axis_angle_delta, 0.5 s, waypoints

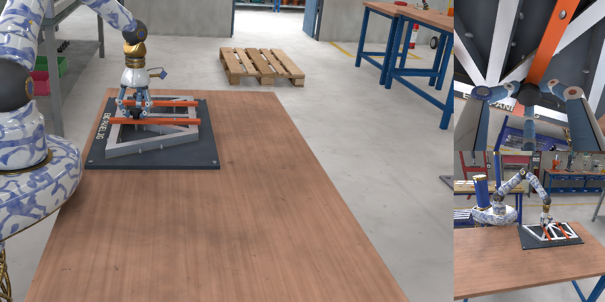R 538 97 76, 0 1 -100, -85 -53 -1, 36, tips 0 -26 146, 21 13 146, -23 13 146. Base. Camera -467 -913 604, 76 50 -42, 57 -82 6

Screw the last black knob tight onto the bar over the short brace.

position: 0.0 0.0 0.1; rotation: -0.02 -0.01 -1.00 18.5; gripper: 2.1; thumb: 0.0 2.3 -1.0; index: -2.9 -1.5 -1.7; middle: 2.8 -1.9 -1.7
